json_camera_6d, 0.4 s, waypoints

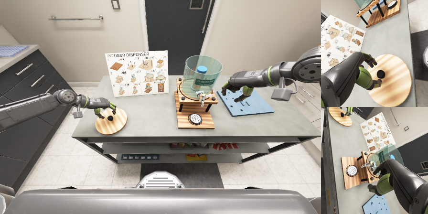R 295 -45 450, 12 51 85, -71 -56 44, 22, tips 15 22 124, 15 72 126, 7 44 74, -10 40 66, -22 39 60. L -310 44 636, 0 63 78, -82 45 -36, 48, tips 15 -15 124, 24 -78 125, 6 -79 126, -10 -40 66, -22 -39 59. Base. Head 0 52. Camera 603, 0 -62 -78
{"right": {"position": [0.295, -0.045, 0.450], "rotation": [-0.698, 0.652, -0.297, -0.707, -0.557, 0.436], "gripper": 0.022, "thumb": [0.015, 0.022, 0.124], "index": [0.015, 0.072, 0.126], "middle": [0.007, 0.044, 0.074], "ring": [-0.010, 0.040, 0.066], "little": [-0.022, 0.039, 0.060]}, "left": {"position": [-0.310, 0.044, 0.636], "rotation": [0.577, 0.638, -0.510, -0.817, 0.450, -0.361], "gripper": 0.048, "thumb": [0.015, -0.015, 0.124], "index": [0.024, -0.078, 0.125], "middle": [0.006, -0.079, 0.126], "ring": [-0.010, -0.040, 0.066], "little": [-0.022, -0.039, 0.059]}, "base": [0.000, 0.000, 0.000], "head": [0.001, 0.899]}

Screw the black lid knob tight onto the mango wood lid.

{"right": {"position": [0.295, -0.044, 0.450], "rotation": [-0.698, 0.652, -0.297, -0.707, -0.558, 0.435], "gripper": 0.022, "thumb": [0.014, 0.021, 0.124], "index": [0.015, 0.073, 0.126], "middle": [0.007, 0.044, 0.075], "ring": [-0.010, 0.040, 0.065], "little": [-0.021, 0.039, 0.060]}, "left": {"position": [-0.311, 0.059, 0.652], "rotation": [0.575, 0.638, -0.512, -0.818, 0.448, -0.360], "gripper": 0.031, "thumb": [0.015, -0.023, 0.124], "index": [0.024, -0.075, 0.125], "middle": [0.006, -0.074, 0.125], "ring": [-0.010, -0.041, 0.065], "little": [-0.021, -0.039, 0.059]}, "base": [0.000, 0.000, 0.000], "head": [0.000, 0.898]}
